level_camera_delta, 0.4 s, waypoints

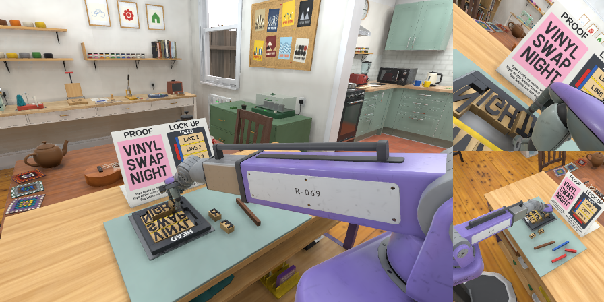R -190 501 724, -7 99 10, -56 -13 82, 19, tips 15 16 122, 15 68 123, 7 32 73, -8 28 67, -17 31 59. Base. Camera 550, 0 38 92, 100 -1 0

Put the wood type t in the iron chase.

R497508497501500501485t501511499i501492499m500500500r500500499l500500501 B500500500
